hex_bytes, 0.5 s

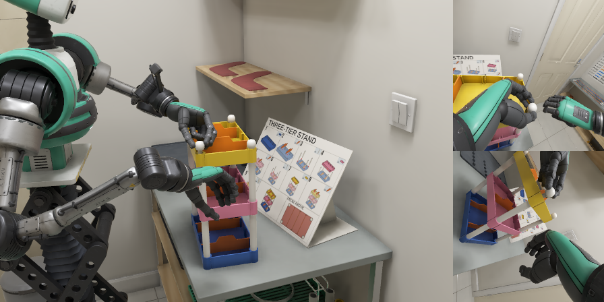R -34 453 869, 47 88 7, 39 -28 88, 29, tips 15 25 124, 21 69 125, 4 69 125, -12 70 122, -28 72 109. L -80 342 999, 15 60 -79, -98 -1 -20, 16, tips 15 -31 125, 24 -63 125, 6 -62 125, -10 -41 59, -21 -40 53. Base. Camera 694, -1 34 94, 100 4 0

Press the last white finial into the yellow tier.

800800800800800800B098008008008008008008008008008008008008008008007D1804824800800800C557FE87081280B7A180F7FB7A7812800800800800800800800800800
